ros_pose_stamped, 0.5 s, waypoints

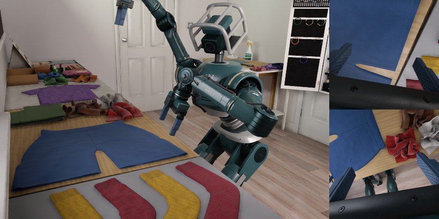R 437 -255 1299, 25 -3 -97, -15 -99 -1, 110. L 406 205 929, 31 -21 -93, 12 98 -18, 110. Base. Camera 905 1179 1337, -43 -85 -30, -90 44 1
right_pose: {position: {x: 0.4370, y: -0.2547, z: 1.2994}, orientation: {x: 0.989, y: -0.073, z: 0.129, w: 0.007}}
right_gripper: {position: 0.1100}
left_pose: {position: {x: 0.4062, y: 0.2052, z: 0.9289}, orientation: {x: 0.046, y: 0.981, z: -0.100, w: 0.162}}
left_gripper: {position: 0.1100}
base: {forward: 0.0000, left: 0.0000, turn_left: 0.000}

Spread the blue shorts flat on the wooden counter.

right_pose: {position: {x: 0.4406, y: -0.2513, z: 1.2982}, orientation: {x: 0.988, y: -0.078, z: 0.131, w: -0.002}}
left_pose: {position: {x: 0.3425, y: 0.2187, z: 0.9237}, orientation: {x: -0.001, y: 1.000, z: 0.009, w: 0.001}}
base: {forward: -0.0002, left: 0.0000, turn_left: 0.000}
